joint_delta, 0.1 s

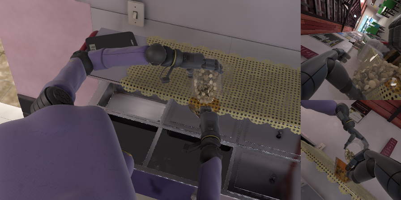R joints 71 -5 -87 58 -159 -5 -130, 529 234 1287, 29 71 -64, 25 59 77, 0, tips 17 36 105, 26 49 106, 7 49 106. L joints 49 63 -35 109 46 -44 11, 571 348 1385, 62 7 -78, -72 44 -53, 83, tips 16 16 101, 26 -97 104, 7 -97 104. Torso joints 614. Camera 44 -616 2379, 22 65 -73, 95 -30 2

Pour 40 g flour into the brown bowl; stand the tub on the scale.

R499500502501499500499501t504518492i500489496m500485491 L494506508470564525496500t500482505i500515503m500508502
